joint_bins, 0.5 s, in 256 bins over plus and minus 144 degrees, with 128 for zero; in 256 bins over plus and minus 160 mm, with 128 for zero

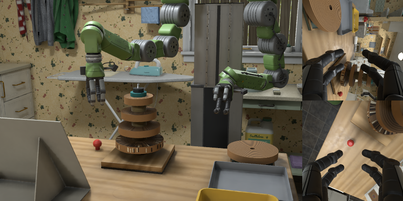R joints 22 31 45 37 120 149 64, 597 -409 1063, 1 0 -100, 83 55 1, 40, tips 18 -28 147, 18 28 146, -18 28 146, -18 -28 147. L joints -44 -33 9 128 111 56 40, 448 53 1031, 96 -9 -27, 27 -3 96, 38, tips 18 28 146, 18 -27 146, -18 -27 146, -18 27 146. Torso joints 789. Base. Camera 1856 139 1391, -94 -25 -24, -25 97 -2

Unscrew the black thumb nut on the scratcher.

123 135 142 110 119 138 161 80 128 128 128 128 128 128 128 128 128 128 128 128 128 130 125 130 128 128 128 77 128 128 128 128 128 128 128 128 128 128 128 128 129 128 128 128
